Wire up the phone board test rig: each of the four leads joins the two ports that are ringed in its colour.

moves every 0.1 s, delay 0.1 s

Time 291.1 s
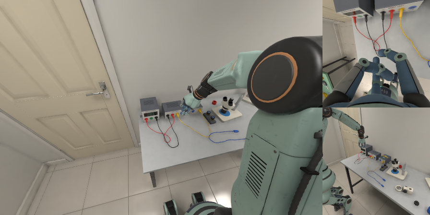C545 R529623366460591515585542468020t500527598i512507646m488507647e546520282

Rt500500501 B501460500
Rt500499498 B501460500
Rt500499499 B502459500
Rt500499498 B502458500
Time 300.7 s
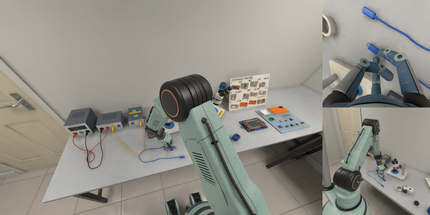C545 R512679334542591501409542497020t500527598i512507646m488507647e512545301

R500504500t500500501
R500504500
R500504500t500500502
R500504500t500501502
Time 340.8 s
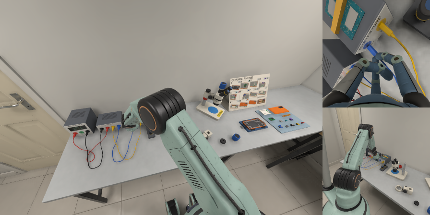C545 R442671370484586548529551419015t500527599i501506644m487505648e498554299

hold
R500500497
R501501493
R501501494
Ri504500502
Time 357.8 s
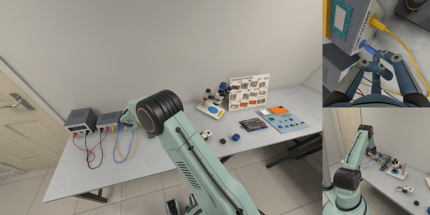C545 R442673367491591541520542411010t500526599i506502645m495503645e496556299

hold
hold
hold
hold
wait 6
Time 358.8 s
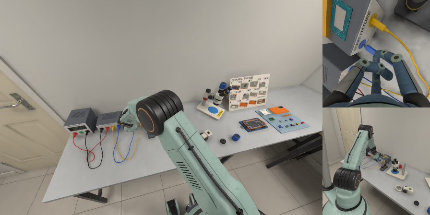C545 R442673367491591541520542411010t500527598i506502645m495503645e496556299

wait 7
Rt500501502
Rt500501501
Rt500500498i492499496
Rt500499498
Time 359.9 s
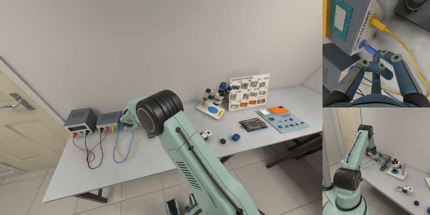C545 R442673367491591541520542411011t500527600i506502645m495503645e496556299

hold
hold
hold
hold
hold
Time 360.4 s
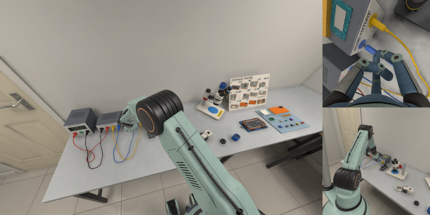C545 R442673367491591541520542411010t500526598i507502646m495503645e496556299

hold
hold
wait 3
R500499501
hold
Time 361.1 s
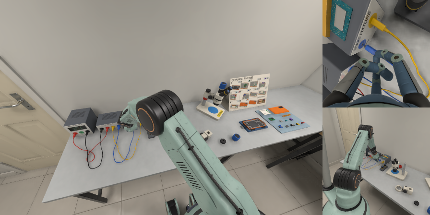C545 R442673367491591541520542411010t500526598i507502646m495503645e496556299

R499500502
R499500503
R499500504
R499500504
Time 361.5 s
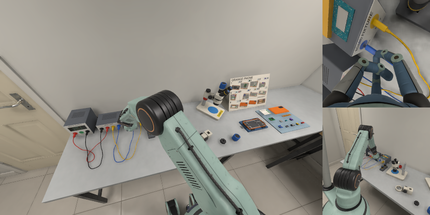C545 R442672368491591541520542411010t500526598i507502646m495503645e496556300

R499500503
hold
hold
hold
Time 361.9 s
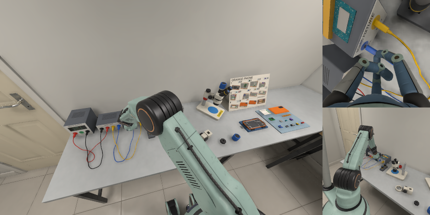C545 R442673369491591541520542411011t500526598i507503646m495505645e496557300

hold
hold
hold
hold
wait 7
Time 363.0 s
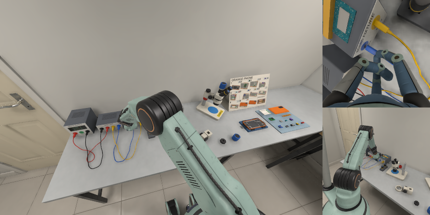C545 R442673369491591541520542411011t500526598i507503646m495505645e496557300

hold
hold
hold
hold
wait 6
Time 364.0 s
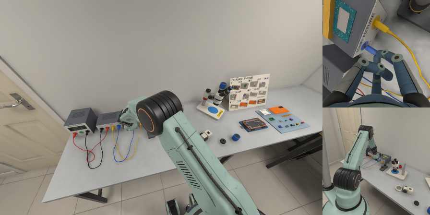C545 R442673369491591541520542411011t500526598i507503646m495505645e496557300

hold
hold
hold
hold
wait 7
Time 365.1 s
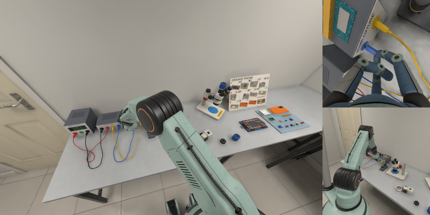C545 R442673369491591541520542411011t500526598i507503646m495505645e496557300

hold
R499499501
R498498501
R498498503
R498498504
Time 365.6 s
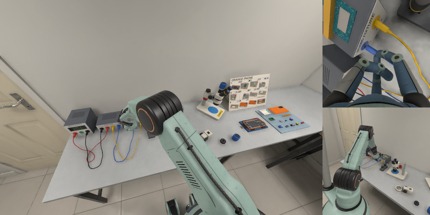C545 R442672369491591541520542411011t500526598i507504646m495505645e496557300

R499499505
R498499506
hold
hold
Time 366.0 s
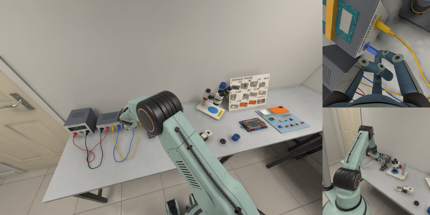C545 R441672370491591540520541411014t500526598i508507647m496508646e496557301

hold
hold
hold
hold
hold
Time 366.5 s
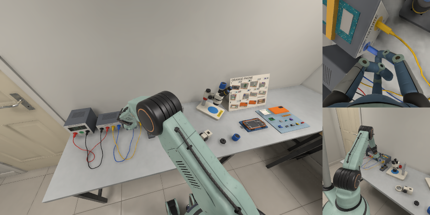C545 R441672371491591540520541411015t500526598i508507647m496509646e496558301

hold
hold
hold
hold
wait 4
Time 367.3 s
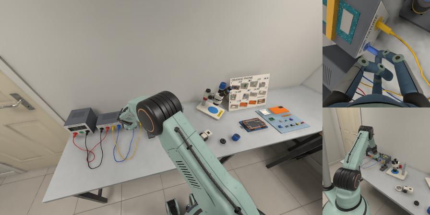C545 R441672371491591540520541411015t500526598i508507647m496509646e496558301

hold
hold
hold
hold
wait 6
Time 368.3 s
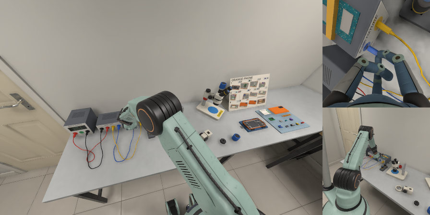C545 R441672371491591540520541411015t500526598i508507647m496509646e496558301

hold
hold
hold
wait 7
Rt500502504
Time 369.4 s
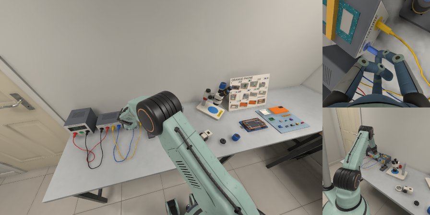C545 R441672371491591540520541411015t500526598i508507647m496509646e496558301

Rt500502503
R498499503t500501500
hold
hold
hold
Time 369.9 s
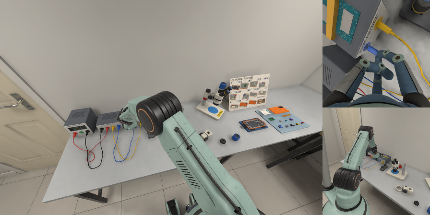C545 R441672371491591540520541411016t500528600i508507647m496509646e496558301

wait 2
Rt500500502i495494497m501492498
Ri492490493m502486495
Rt500500503i490487492m504485493
Rt500500501i491486492m506484492
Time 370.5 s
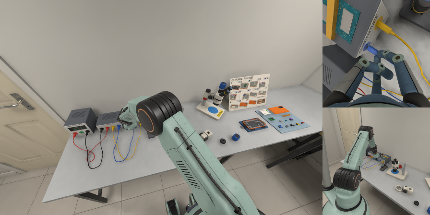C545 R441672371491591540520541411014t500528601i507506646m493505646e496558301

Rt500500498i491486491m508485491
Ri493494495m508495495
Ri497505500m504506501
Ri498508502m503510503
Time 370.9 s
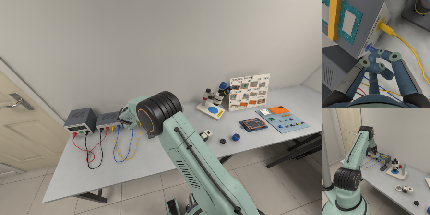C545 R441672371491591541520542411015t500528599i506494642m494492641e496558300

Ri498507501
Rt500500501m502505500
Ri497501499
Rt500500502
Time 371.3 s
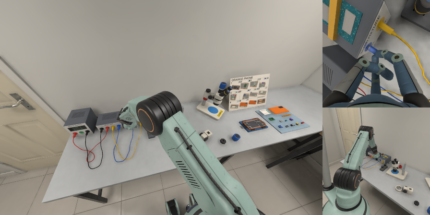C545 R441672371491591541520542411012t500528600i507502645m494501645e496558301

Rt500500502i507505502m493507502
hold
Rt500500498i506504501
hold
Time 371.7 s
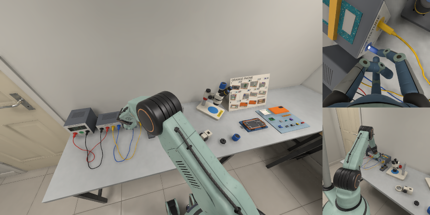C545 R441672371491591541520542411019t500528602i511506646m489506646e496558301

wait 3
Rt500500501
hold
Rt500500502
Rt500500502
hold
hold
R500496500
R500493499501500500500
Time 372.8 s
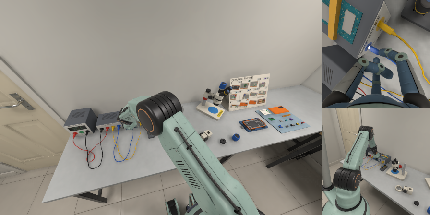C545 R441672371491591541520542411023t500528602i513508646m487508647e496558301

R502493495503500500500
R503494490505500501500
R503496488506500501500
R503497489505500501500
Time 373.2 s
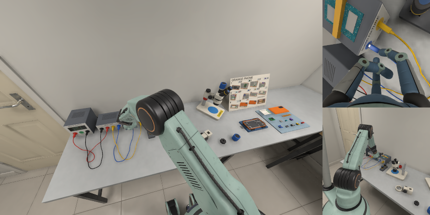C545 R441669370490590544520545413023t500528602i513508646m487508647e497554298

R502499493503499501500
hold
R500500500
hold
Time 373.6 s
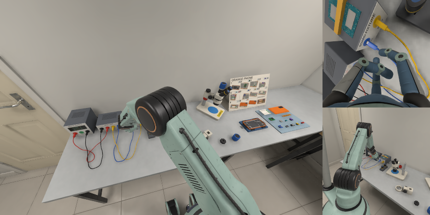C545 R442668366488586549520550416023t500528602i513508646m487508647e497551296

R499501500
R499506503502501501500
R498511506505502501500
R497513508506502501500
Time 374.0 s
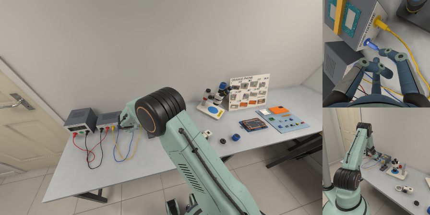C545 R442668366488586549519551416023t500528602i513508646m487508647e496552297

R496513508505501501500
R498510505503501501500
R500508502
R501506500
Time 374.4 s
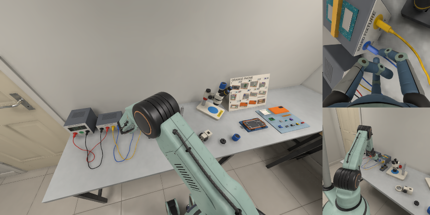C545 R441674370488582556517557419023t500528602i513508646m487508647e494557298

R500506500
hold
R500501500
hold
